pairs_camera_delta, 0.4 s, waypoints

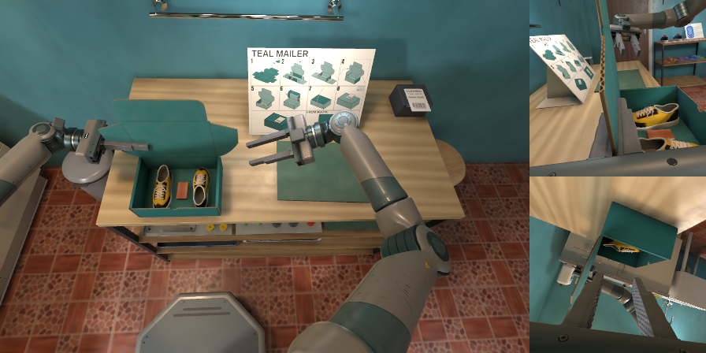R -35 -65 756, -93 24 27, 17 95 -27, 44. L -359 -94 793, 98 6 18, 4 87 -50, 2. Base. Camera 830, 4 -45 -89

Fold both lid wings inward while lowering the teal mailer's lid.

R: position x=-1 y=-64 z=+29 rotation rx=-11.0 ry=-3.5 rz=+17.4 grip=-4 | L: position x=+0 y=+0 z=-1 rotation rx=-0.1 ry=+0.3 rz=-0.2 grip=-2 | base forward=+0 left=+0 turn_left=+0.0
